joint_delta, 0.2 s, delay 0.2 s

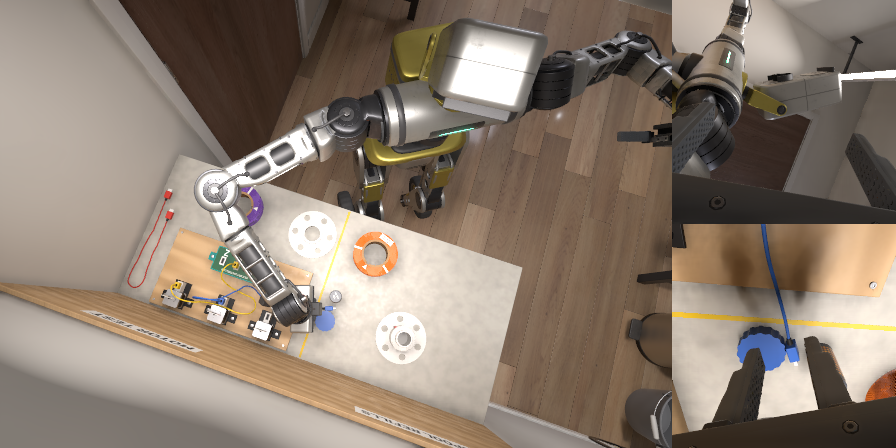R joints 91 78 -109 100 -85 67 122, 400 -388 76, 3 16 -99, -98 22 0, 35. L joints 135 118 -117 105 2 102 -140, 213 363 413, -11 -97 23, 32 19 93, 110. Torso joints 473. Base. Camera 423 -321 1187, -20 4 -98, 21 98 -1

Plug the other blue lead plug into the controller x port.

R428522504429662404321485 B500500500
